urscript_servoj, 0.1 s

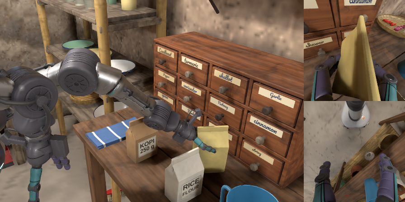R joints 154 10 50 102 -27 -70 -35, 272 -36 1011, 0 0 -100, 0 100 0, 83, tips 0 -50 96, 8 49 97, -8 49 97. L joints 118 1 -18 75 -27 14 134, 550 289 892, 82 17 -54, 23 -97 4, 47, tips 0 32 96, 8 -26 97, -8 -28 97. Torso joints 245. Camera 498 -345 1349, -15 87 -47, 99 17 0
servoj([2.6948, 0.1776, 0.8722, 1.7798, -0.4798, -1.2262, -0.6058]) # right
rq_move(0) # right
set_thumb([0.000, -0.050, 0.096]) # right
set_index([0.008, 0.049, 0.097]) # right
set_middle([-0.008, 0.049, 0.097]) # right
servoj([2.0653, 0.0122, -0.3135, 1.3019, -0.4771, 0.2502, 2.3336]) # left
rq_move(109) # left
set_thumb([0.000, 0.032, 0.096]) # left
set_index([0.008, -0.026, 0.097]) # left
set_middle([-0.008, -0.028, 0.097]) # left
set_torso([0.245])

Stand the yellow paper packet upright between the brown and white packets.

servoj([2.6945, 0.1778, 0.8714, 1.7833, -0.4807, -1.2225, -0.6046]) # right
servoj([2.1130, -0.0720, -0.4352, 1.5093, -0.4108, 0.3819, 2.3942]) # left
rq_move(155) # left
set_thumb([0.000, 0.028, 0.096]) # left
set_index([0.008, -0.021, 0.096]) # left
set_middle([-0.008, -0.024, 0.096]) # left
set_torso([0.246])
